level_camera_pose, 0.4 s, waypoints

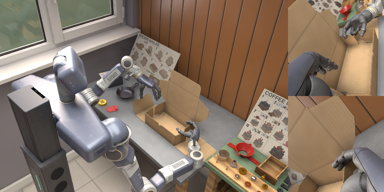R 226 1089 1140, -60 13 79, 79 -7 61, 60, tips 16 9 125, 24 83 125, 10 85 126, -10 41 66, -22 39 60. L 36 1004 1291, 8 99 -9, -97 10 23, 79, tips 15 -3 126, 21 -94 128, 4 -99 126, -12 -98 122, -28 -98 105. Base. Camera 1175, 0 61 79, 100 -1 0
R556772535440513579579493561060t500500500i500500500m500500500r500500500l500500500 L509751573508599491403510523079t500500500i500500500m500500500r500500500l500500500 B500500500

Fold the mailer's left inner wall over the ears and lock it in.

R557775535440512579579496561045t499512499i499494500m496493499r500500497l500500498 L501754590520597486415525547075t500501499i500503498m500508500r500508500l500504502
